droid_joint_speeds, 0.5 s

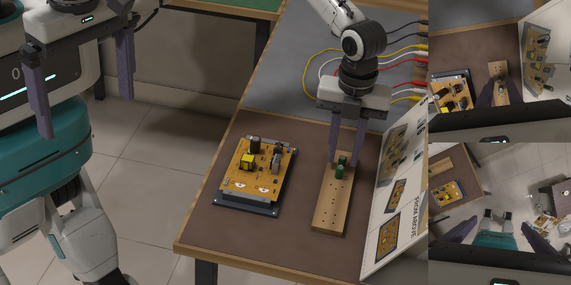R joints 138 12 -91 92 -42 97 -97, 305 5 317, 0 0 -100, 0 -100 0, 128. L joints -43 116 26 90 110 -72 -50, 444 480 42, 0 0 -100, 87 49 0, 32. Torso joints 272. Base. Camera 976 -418 877, -55 56 -62, 70 71 2

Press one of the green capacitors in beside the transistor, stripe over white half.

[0.00, 0.00, 0.00, 0.00, 0.00, 0.00, 0.00, 0.00, -0.05, 0.01, 0.00, -0.01, 0.00, 0.04, -0.02, 1.00, 0.000, 0.000, 0.000, 0.000]
